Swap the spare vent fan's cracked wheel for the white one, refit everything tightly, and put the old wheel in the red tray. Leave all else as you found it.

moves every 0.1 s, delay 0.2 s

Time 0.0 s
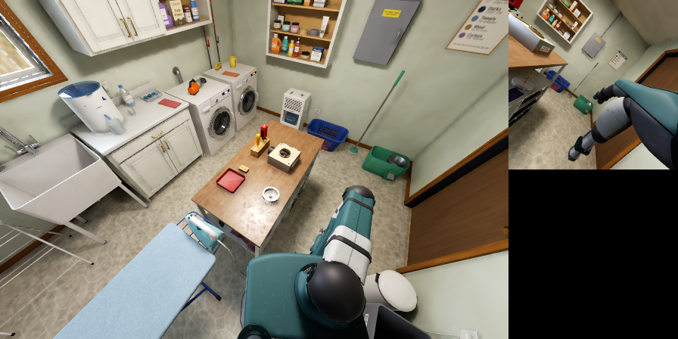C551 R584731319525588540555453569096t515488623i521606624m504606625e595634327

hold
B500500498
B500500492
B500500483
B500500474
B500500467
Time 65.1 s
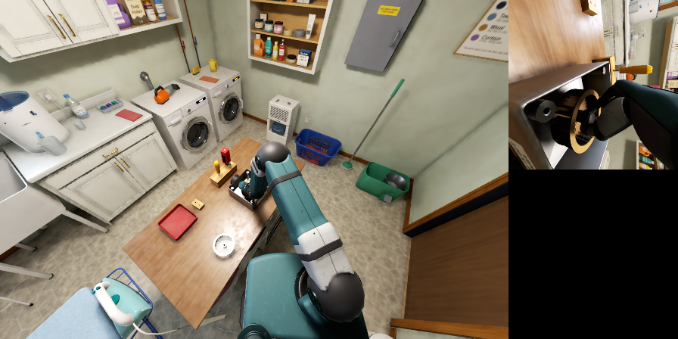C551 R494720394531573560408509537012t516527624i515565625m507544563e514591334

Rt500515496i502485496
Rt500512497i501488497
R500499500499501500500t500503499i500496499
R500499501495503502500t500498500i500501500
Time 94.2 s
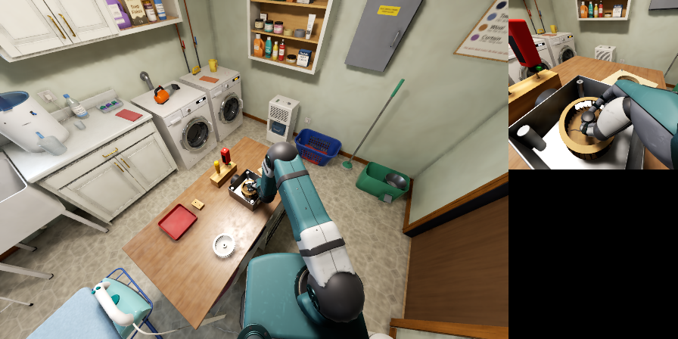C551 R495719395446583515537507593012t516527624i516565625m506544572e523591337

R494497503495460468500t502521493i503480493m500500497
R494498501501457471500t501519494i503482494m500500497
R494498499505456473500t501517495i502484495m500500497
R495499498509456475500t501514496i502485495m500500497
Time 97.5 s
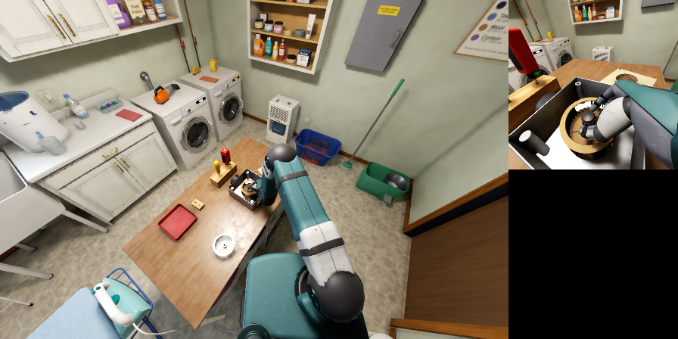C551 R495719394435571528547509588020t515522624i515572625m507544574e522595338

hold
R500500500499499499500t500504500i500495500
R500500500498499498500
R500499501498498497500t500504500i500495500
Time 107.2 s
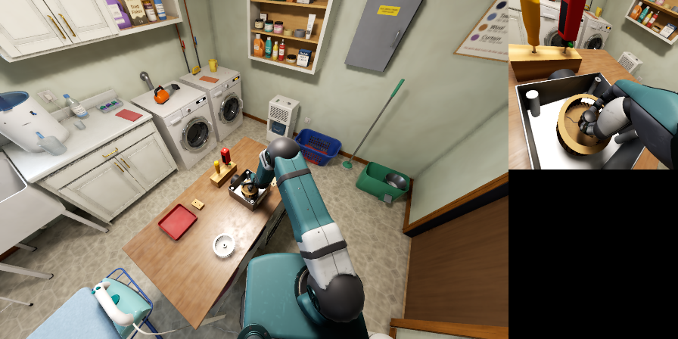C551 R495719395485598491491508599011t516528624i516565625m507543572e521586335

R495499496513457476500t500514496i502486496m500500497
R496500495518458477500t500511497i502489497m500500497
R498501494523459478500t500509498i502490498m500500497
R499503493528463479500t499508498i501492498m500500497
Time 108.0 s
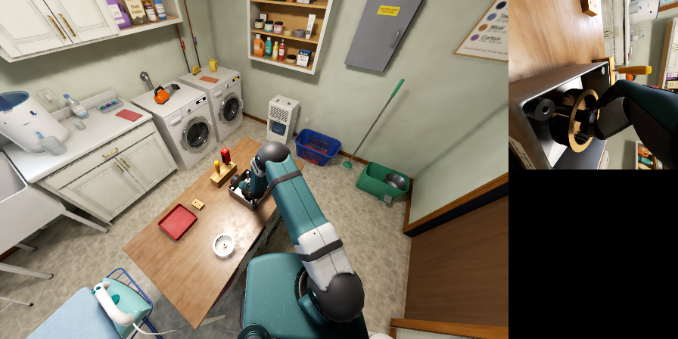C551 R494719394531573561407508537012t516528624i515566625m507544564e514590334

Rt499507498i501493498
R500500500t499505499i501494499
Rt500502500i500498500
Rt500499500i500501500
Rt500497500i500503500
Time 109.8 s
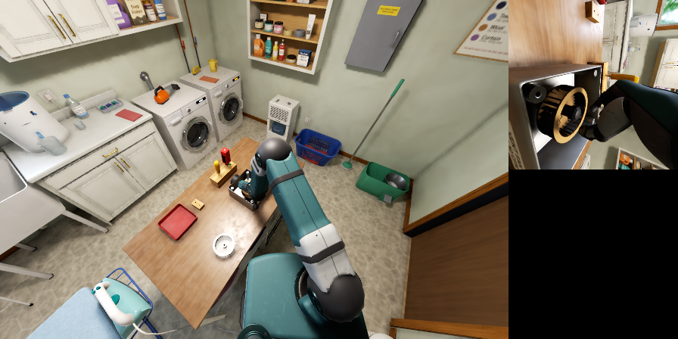C551 R494711394531571564407509535021t515522625i515572626m506543574e515583332

hold
Rt500496501i501505501m500500505
Rt500486502i500516502m499505523
Rt500475500i503525500m498528544
Rt500472497i506526497m497551544
Rt500479497i508518497m501556527
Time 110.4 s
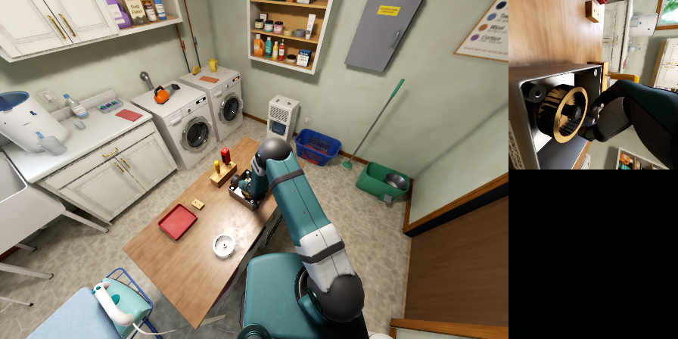C551 R494711394531571564407509535035t515513626i515583628m506544589e515583332

Rm503535507
Rm503518500
hold
hold
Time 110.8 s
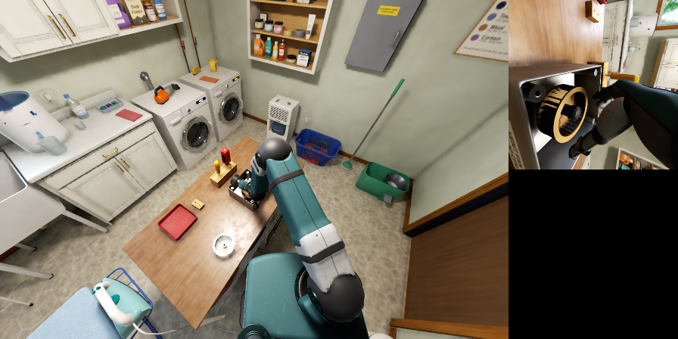C551 R494711394531571564407509535096t515488623i523606624m506601626e515583332

R500500500499501501500t500502501i500498501m500499500
R500500500498504503500t500516501i500486501m500488500
R500499501496507507500t500511501i500489501
R500499501494510509500t500512501i500489500m500489500
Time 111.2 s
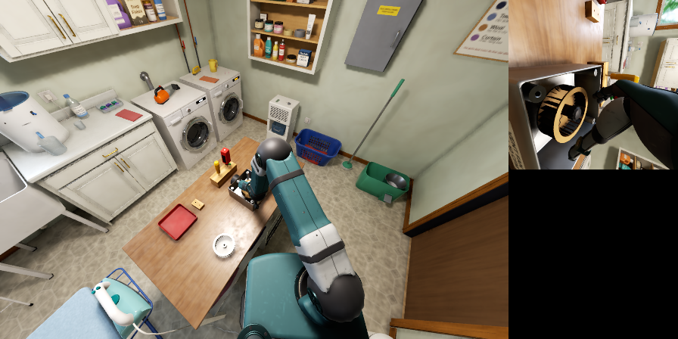C551 R494711394531572563407508536096t515489623i524604625m507605626e515583332

R501500501493511511500i500491499m500489499
R501500502493512512500t500503499i500489500m500488500
R501500502493513512500t500502498i500489500m500488500
R501500502493513512500t500506499i500488500m500488500
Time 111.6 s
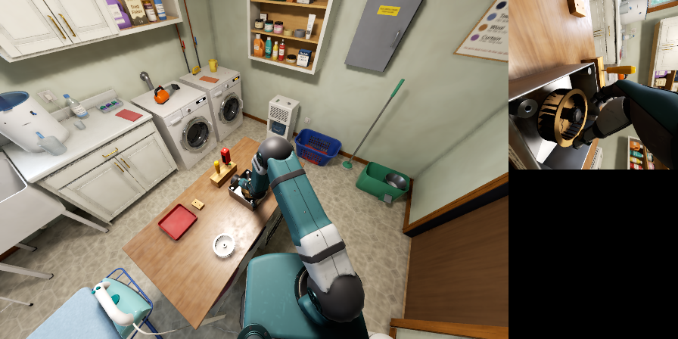C551 R494711394528581551413499550069t515504626i523588625m507589625e516582332

R501500502493513511500t500509500i500490500m500490500
R501500502493513511500t500510500i500495500m500495500
R501500501493513511500t500511500i500498500m500497500
R501500501494513511500t500500499i500498500
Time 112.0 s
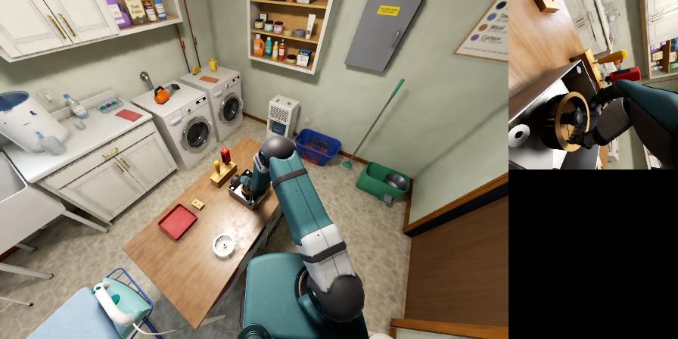C551 R494712394521591537426490566049t515511625i523574626m507575625e518582332

R501500501494513511500t501506499i500495499m500494499
R502501501494513511500t500502500i500499500m500499500
R502501501494513511500t501512499i500496499m500496499
R502501501493514511500t500502500i500502500m500502500
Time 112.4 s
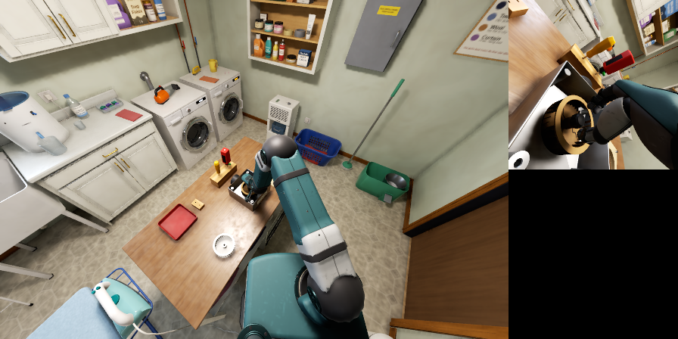C551 R494712394512596526440487579041t515516624i523572625m507572625e519582332

R502501502493514511500
R502501501494513511500m500503501
R502501501495513511500
R502501501494514511500
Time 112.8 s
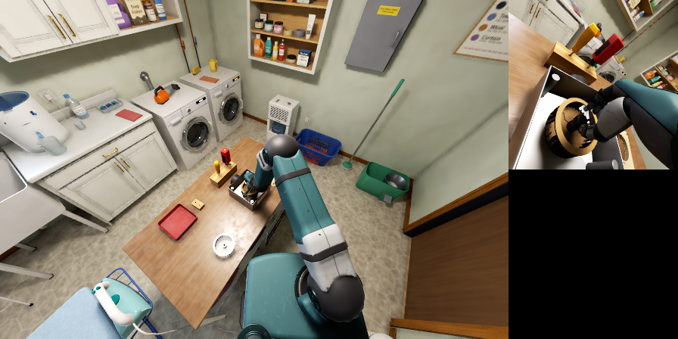C551 R494713394498599513463487592035t515522624i523572625m507572625e520582333

R502501501494514511500
R502501500494514511500
R502501500494514510500
R502501501495514510500
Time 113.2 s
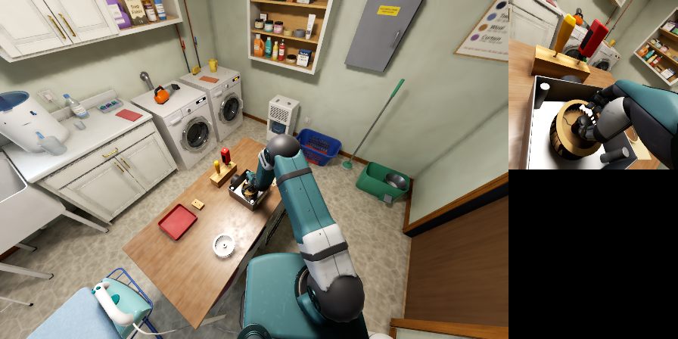C551 R494713394483598506485491599037t515521624i523572625m507573626e521582334

R502501501495514510500
R502502500495514510500
R502502500495514510500
R502504500495513509500
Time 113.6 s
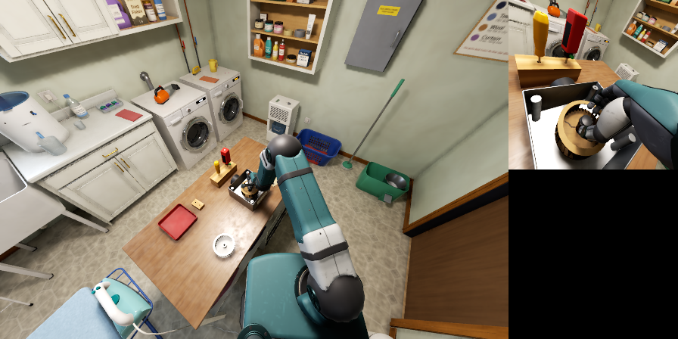C551 R495714394469595503508499600037t515521624i523572625m507573626e522583334

R502507500496511508500
R501510500497506505500
R501512500499502501500
R501508500
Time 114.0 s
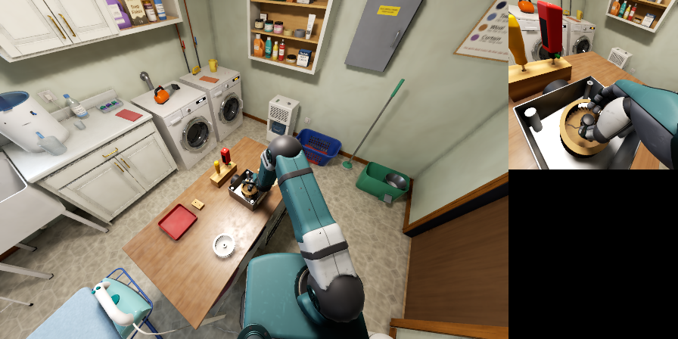C551 R495715394458591503524508597037t515521624i523572625m507573626e523584335

hold
R500500500
hold
Rt500506500i500495500m500494499
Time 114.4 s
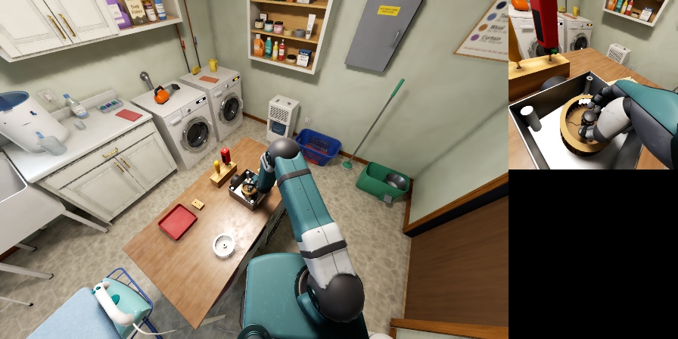C551 R495719394457590503525509596037t515521624i523572625m507573625e522587336

R500500500500499499500t500504501i500497501m500497500
R500500500500498498500t500507499i500498500m500496499
R500499500499497498500t501516496i499493498m500492498
R499499500499497498500t502525492i499488497m499487496
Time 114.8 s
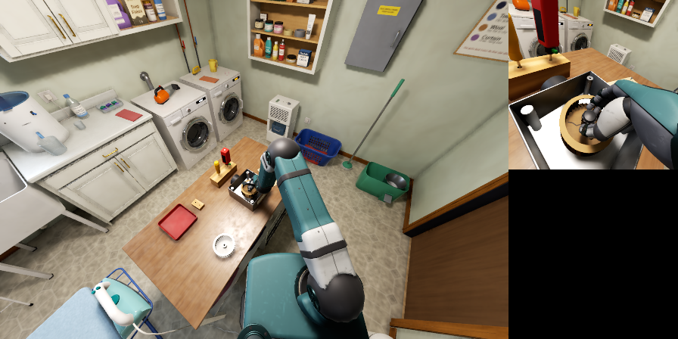C551 R495719394458591502524508597029t515525624i524569626m507569625e522587336

R499499501500497498500t500497501i500501501m500501501
R500499501499496497500t500506499i500498500m500497499
R498499501498488491500t501516495i499494498m500493497
R497499501498480485500t502524492i499490497m499489496
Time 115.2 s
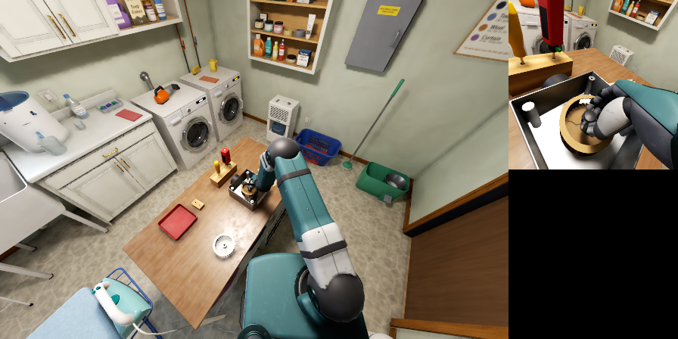C551 R495719394461592500520508598024t516528624i523567625m506567625e522587336

R497499501499476483500
R497499501501475483500t501524492i499489497m500488496
R497499501502474484500
R497500500503476486500t501523492
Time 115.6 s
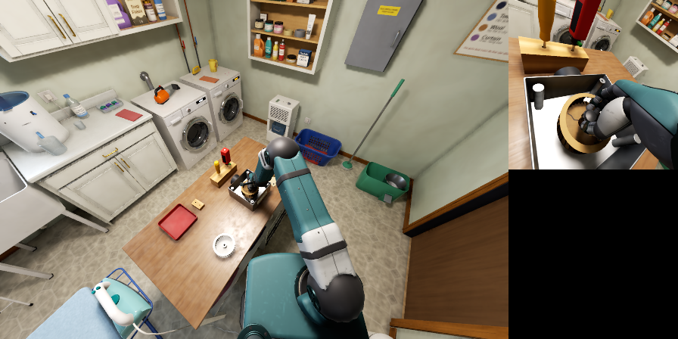C551 R494719395487599490488508599021t516530624i524566625m506566625e521586335

R498500500502485491500
R500499500
R500498500
R500497501
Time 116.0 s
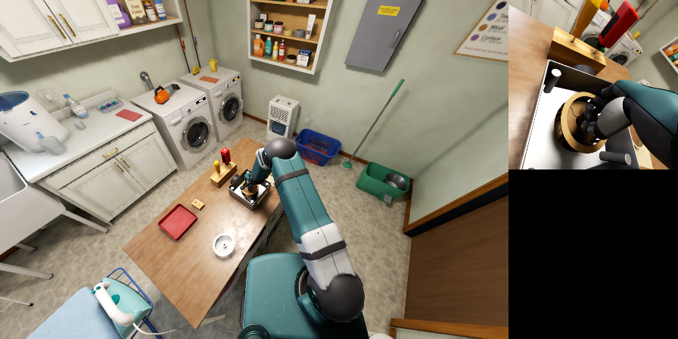C551 R494718394503600491466509594021t516530624i524565625m507566625e520585334

R501497501
hold
hold
hold
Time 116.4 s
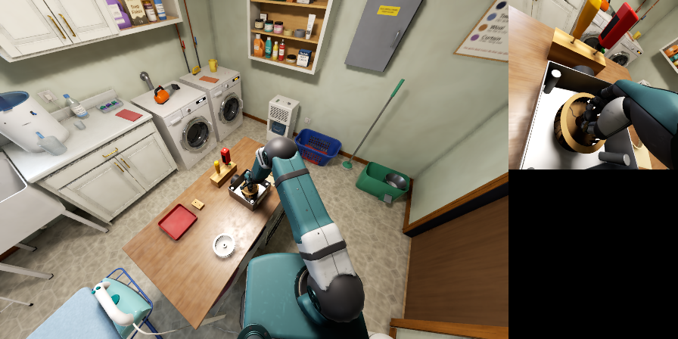C551 R494718395503600491466509594021t515530624i524565625m507566625e520585334

R501490500
R500481499
R495478491501498500500
R488479481502496500500
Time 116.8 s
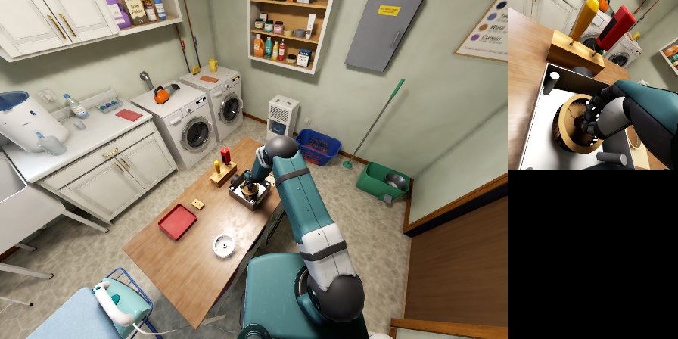C551 R494714394503600492467509594021t515530624i524565625m507566625e520581333

R480488470502494501500
R474499461502492501500
R471505457502491501500
R471508457502491502500
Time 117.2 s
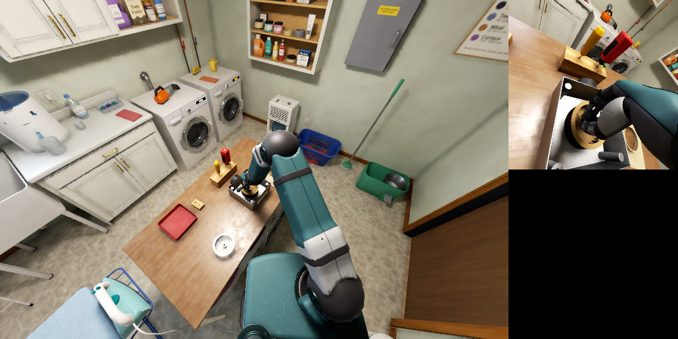C551 R486708382503600495458505591021t515530624i524565625m507566625e516574327

R472514460502491502500t503523491m499487494
R476522465502492502500
R484531477501495501500
R491538488501497501500
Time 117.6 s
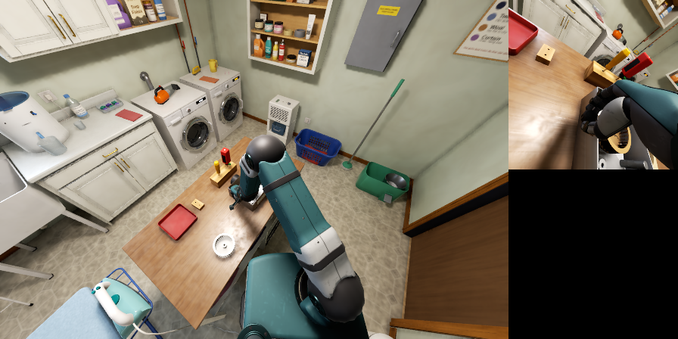C551 R475715366501600499446501584020t516530624i524565625m507566625e506577324

R496538495
R498533498
R499523499
R500514499500500500500
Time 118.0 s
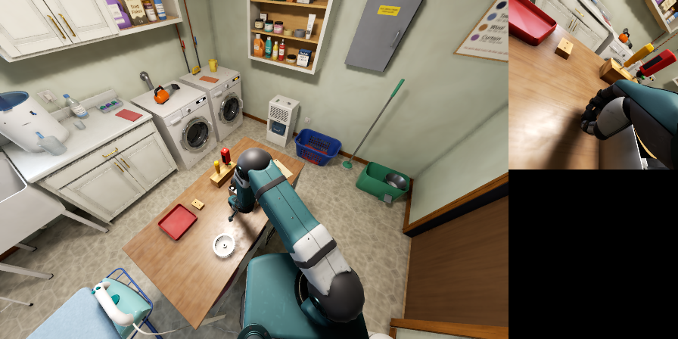C551 R473730362500600500444500583020t516530623i524565625m507566625e501591327

R500506500
R501502499
hold
hold
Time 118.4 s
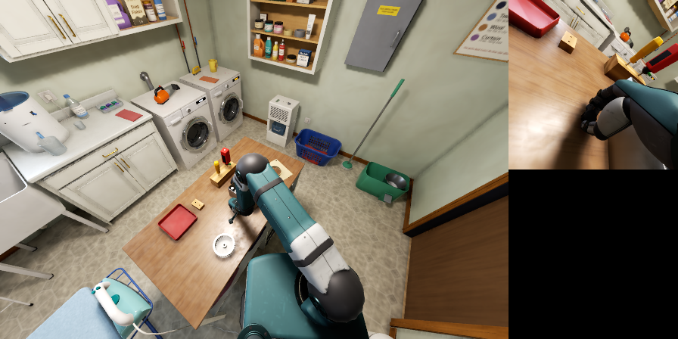C551 R472734362500600500444500583020t516530623i524565625m506566625e500595328

Rt502517495i499492498m499490496
Rt500506499i499497500m500496499
Rt500499500i500501500m500501500
Rt500497500i500503500m500503500
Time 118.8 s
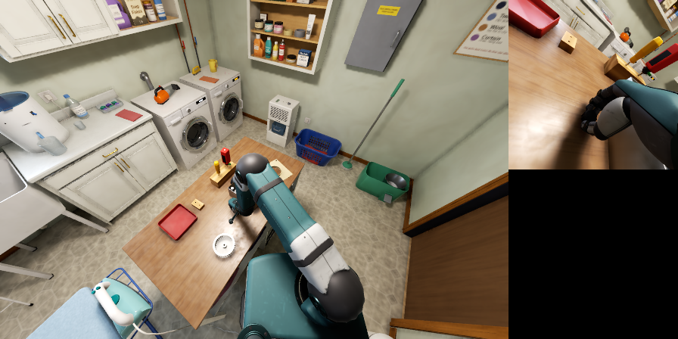C551 R473734362500600500444500583021t516530624i524566625m506567625e500595328

Rt500496500i500505500m500505500
Rt500492500i500508500m500506500
Ri500505500m500504500
Rt500495501i500502500
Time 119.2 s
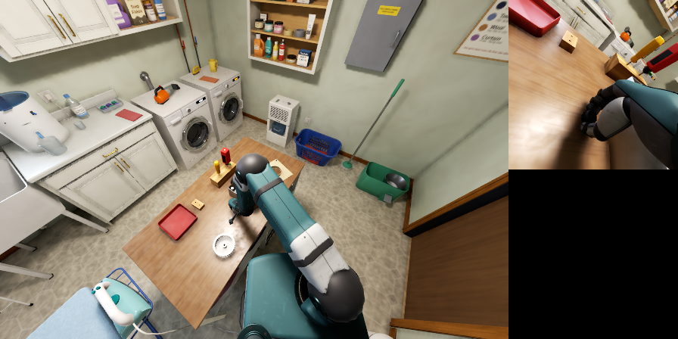C551 R473734362500600500444500583031t516525624i524571625m506572625e501595328

R500498501
R500487500
R500473500
R501459500
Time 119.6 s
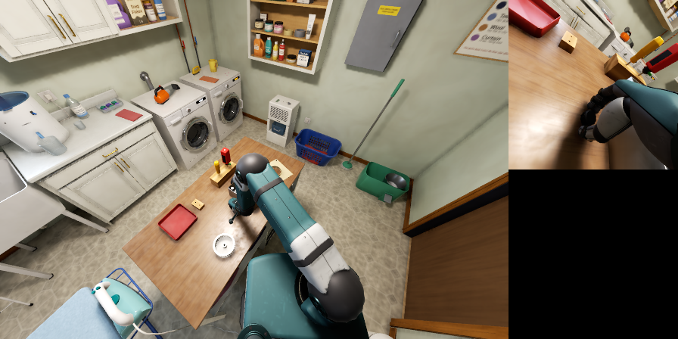C551 R473732362500600500444500583038t515520625i524573625m506574625e501593327

R503452503500501500500
R511456516500504500500
R520466529499507500500
R526480538499509500500
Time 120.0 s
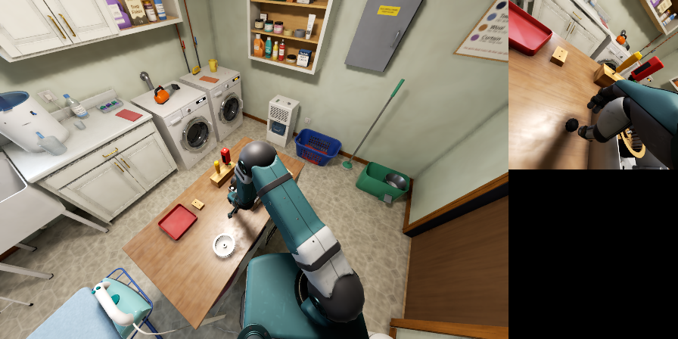C551 R475713366500600501446499584038t515520625i524573625m506574625e506576323

R530491544500510500500
R531496545500509499500
R530498542500509499500
R525498533500507500500
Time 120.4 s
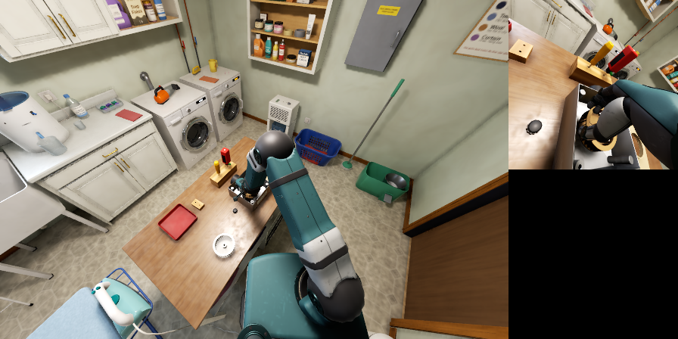C551 R487708383500600500459500591038t515520625i524573625m506574625e516574327

R519499523501505500500
R511499512
hold
R501500501
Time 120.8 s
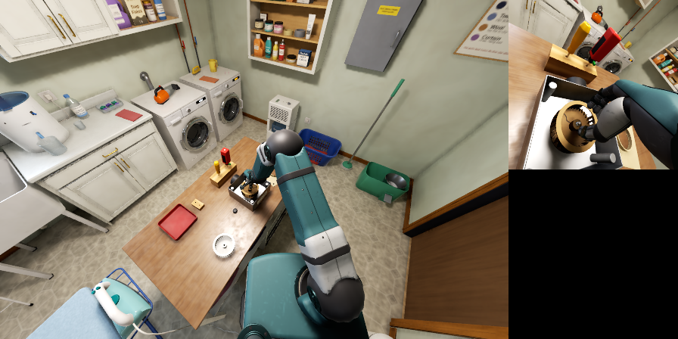C551 R494707394500600500466500594038t515520625i524573625m506574625e521576330

hold
R501502500t500506500i500496500m500495500
R501509500
R501517500i500496500m500495500
R501525500t500506499m500498499
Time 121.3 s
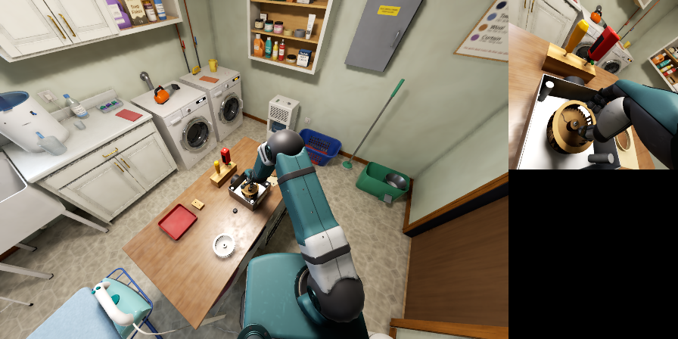C551 R495708394500600500466500594033t516523625i524571625m506571625e521577331

R500527501t500501500i500501500m500499500
R500523500t499499500i500499500
R500517500500500500500
R500513500
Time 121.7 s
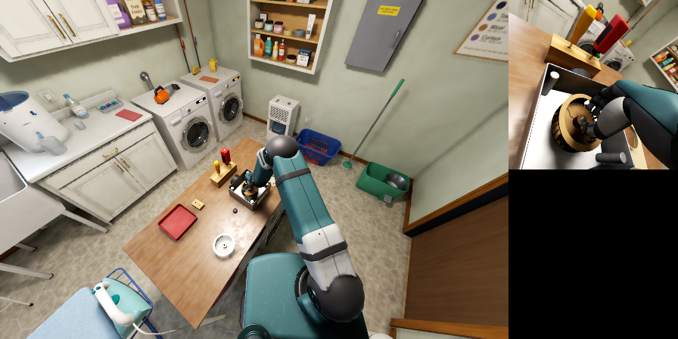C551 R495718394500600500466500594026t516528624i524569625m506568625e520586335

R501511500
hold
R500502500
hold
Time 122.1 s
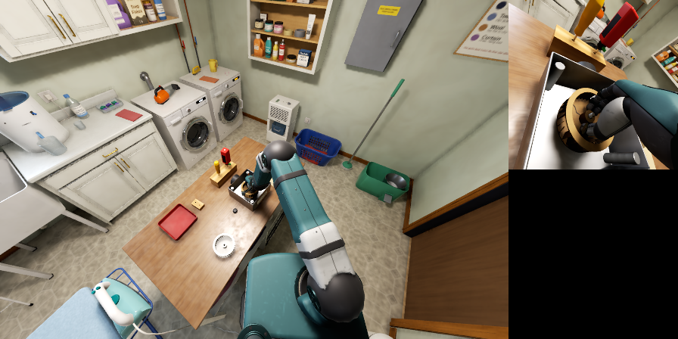C551 R495724394500600500466500594027t515526624i524568625m506568625e520590336

hold
Rt500506500i500495500m500494500
Rt500503500i500498500m500499500
Rt501510497i499496499m500496498
Rt502518494i499492498m500493497
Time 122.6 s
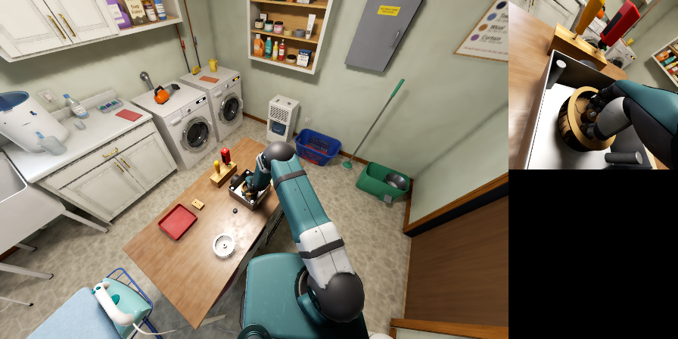C551 R495724394500600500466500594022t515528625i524566625m506565625e519590336

Rt502523491i498489496m500489495
Ri498488496
R500498500
R500488500t502520493
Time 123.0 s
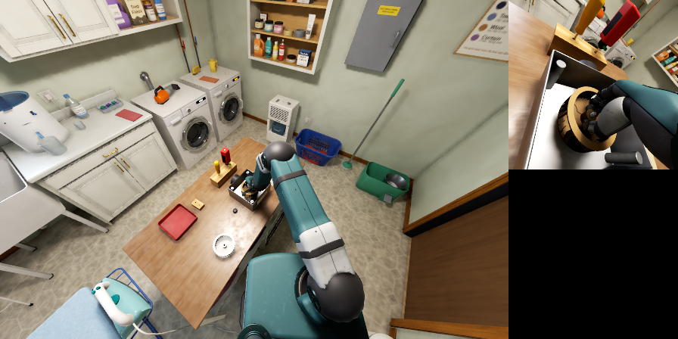C551 R495724394500600500466500594015t515534623i524565625m506563624e519590336

R500478500
R501472499
R500469500
R500467500
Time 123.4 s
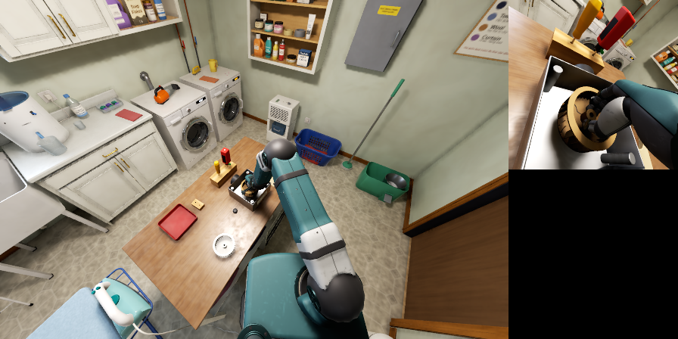C551 R495718394500600500466500594014t515534623i523564625m507563624e520583334

R497467498
R482476491500496500500
R466488484500492500500
R457498480500491500500
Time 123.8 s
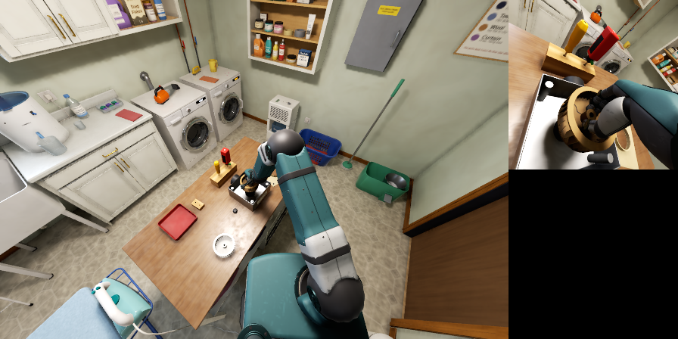C551 R493704393500600500465500594014t515534623i523564625m507563624e520573328

R453504478499490500500
R452507477499490500500
R452507477500490500500
R452506477500490500500
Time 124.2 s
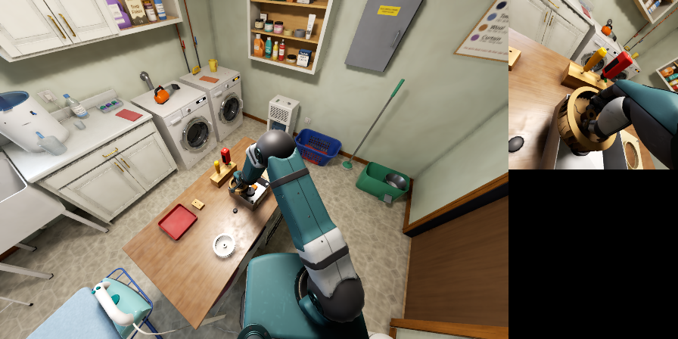C551 R475703384501600500452500588014t515534623i523564625m507563624e510574324

R452506477500490500500
R452506477500490501500
R453507477500491501500
R453507476500491501500
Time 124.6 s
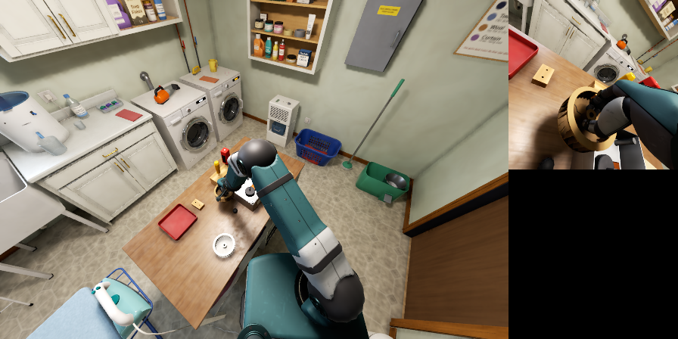C551 R454706375501600500439501579014t515534623i523564625m507563624e500577319

R452506476500491500500
R452505477500491500500
R453506477500491500500
R453506477500491501500
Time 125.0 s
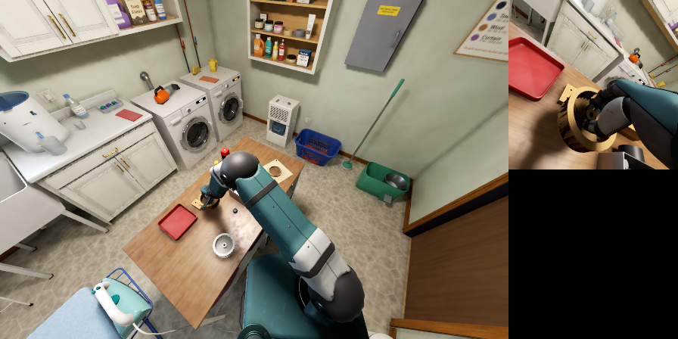C551 R434709365501600500428501570014t515534623i523564625m507563624e490583314

R453506476500492501500
R453506476500492501500
R453506477500492501500
R455508478500493501500
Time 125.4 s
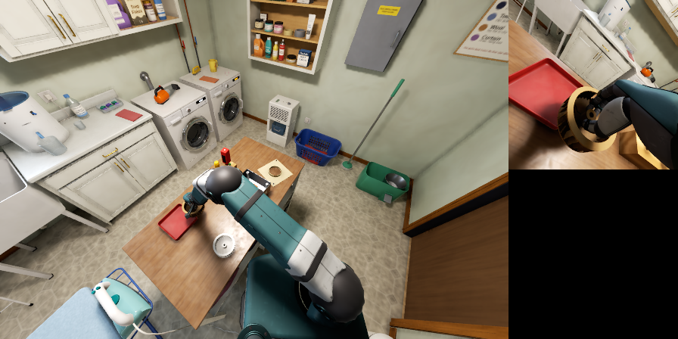C551 R413712355501600500420501560014t515534623i523564625m507563624e481591307

R460510480500494501500
R473514486500496501500
R486516492500498500500
R495510497500499500500
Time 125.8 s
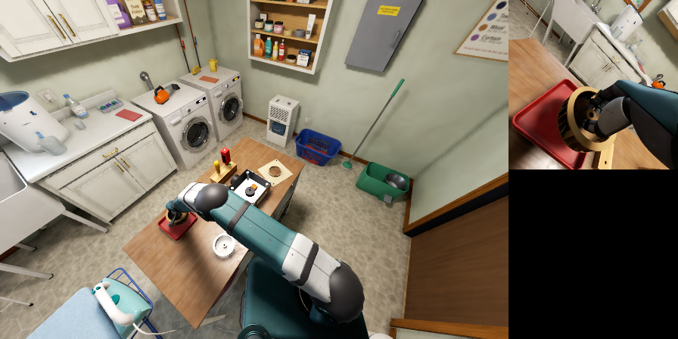C551 R395717346500600500414500552014t515534623i523564625m507563624e475602303

hold
hold
hold
R500509500500500501500
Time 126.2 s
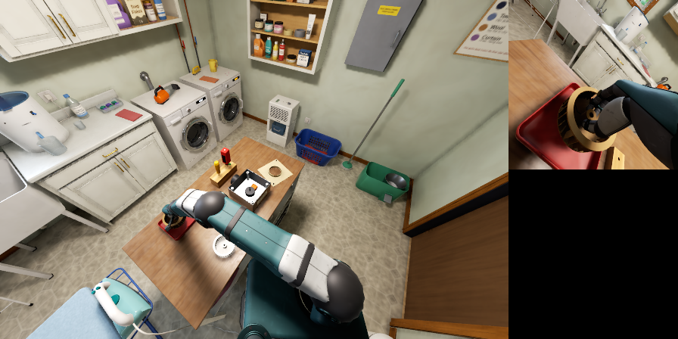C551 R393720345501600500414501550015t515534623i523564625m507563624e474606302

R500519500
R500521500
R500517500
R501514500
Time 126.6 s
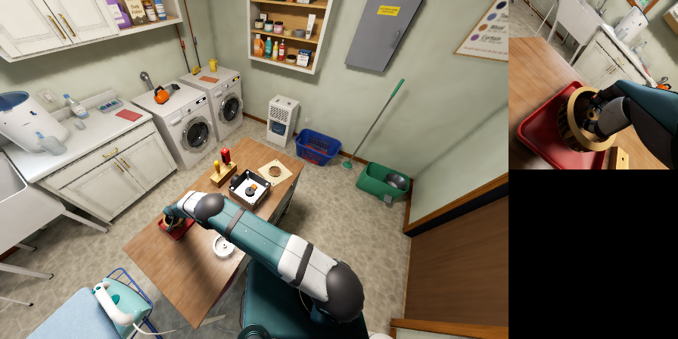C551 R393726345500600500414500551015t515534623i523564625m507563624e473611302

R501511499
R500505500
hold
hold
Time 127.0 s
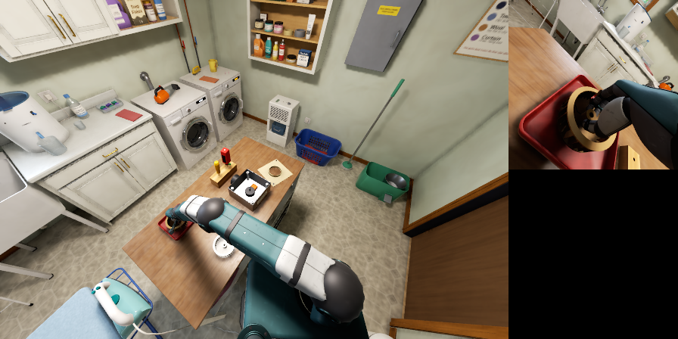C551 R393731345500600500414500551015t515534623i523564625m507563624e473616302

Rt501515495i499491498m499493498
Rt500505498i500497499m500497499
Rt500499500i500501500m500501500
Rt500498500i500502500m500502500
R500498500
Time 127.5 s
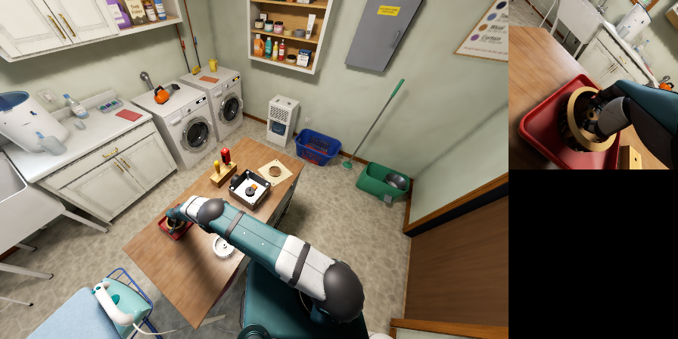C551 R393731345500600500414500551016t515533623i524565625m506563624e473616302

R500487500m500501500
R501474500
R504463498501500502500m500499500
R510460495503500505500t500497500i500499500m500501500
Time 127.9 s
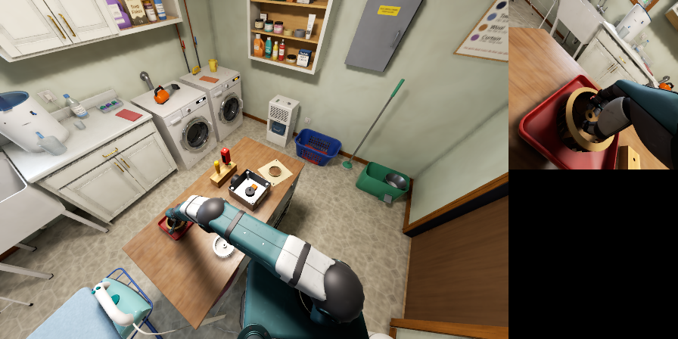C551 R393727345500600500414500551019t515531623i524567625m506565624e474610302

R526475488508500513500t500496501m500501501
R541493481513501521500m500502501
R549501476515501524500i500500501
R552503475514501524500i500501500
